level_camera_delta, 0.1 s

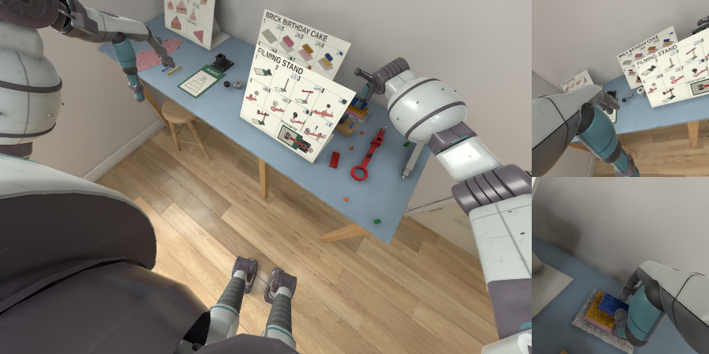R 443 618 663, -8 99 6, 59 0 81, 8, tips 24 37 134, 27 76 136, 9 56 78. L -306 332 448, 0 100 0, -31 0 -95, 119, tips 21 14 152, 30 -130 154, 6 -130 154. Base. Camera 679, 0 91 41, 100 0 0

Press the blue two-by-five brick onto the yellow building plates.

R500504499501499501492t501509495i501491496m500500500 L500500500500500500500 B500500500
